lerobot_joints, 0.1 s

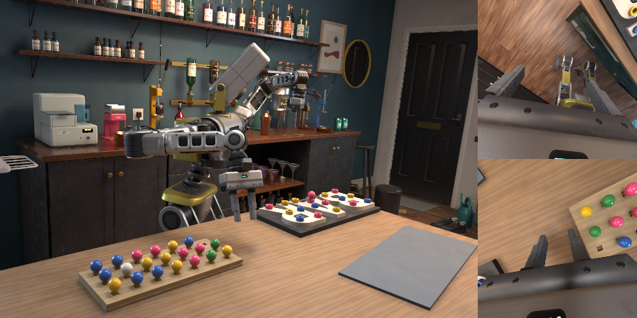R joints 89 104 -82 115 -104 84 55, 336 -535 109, 27 -26 -93, -70 -71 0, 37. L joints -16 126 48 115 -47 98 -132, 314 254 284, 0 0 -100, 0 -100 0, 110. Torso joints 372. Base. Camera 619 -1512 473, -30 93 -20, 95 31 6
{"right_j1.pos": 89.4, "right_j2.pos": 104.3, "right_j3.pos": -82.0, "right_j4.pos": 114.9, "right_j5.pos": -104.3, "right_j6.pos": 84.0, "right_j7.pos": 55.2, "right_grip.pos": 33, "left_j1.pos": -15.6, "left_j2.pos": 125.8, "left_j3.pos": 48.2, "left_j4.pos": 114.7, "left_j5.pos": -46.6, "left_j6.pos": 97.5, "left_j7.pos": -132.1, "left_grip.pos": 100, "t1.pos": 372.0, "forward.pos": 0.0, "left.pos": 0.0, "turn_left.pos": 0.0}

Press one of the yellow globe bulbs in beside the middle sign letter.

{"right_j1.pos": 87.9, "right_j2.pos": 105.5, "right_j3.pos": -81.6, "right_j4.pos": 109.4, "right_j5.pos": -105.9, "right_j6.pos": 83.6, "right_j7.pos": 57.0, "right_grip.pos": 34, "left_j1.pos": -15.6, "left_j2.pos": 125.8, "left_j3.pos": 48.2, "left_j4.pos": 114.7, "left_j5.pos": -46.6, "left_j6.pos": 97.5, "left_j7.pos": -132.1, "left_grip.pos": 100, "t1.pos": 372.0, "forward.pos": 0.0, "left.pos": 0.0, "turn_left.pos": 0.0}
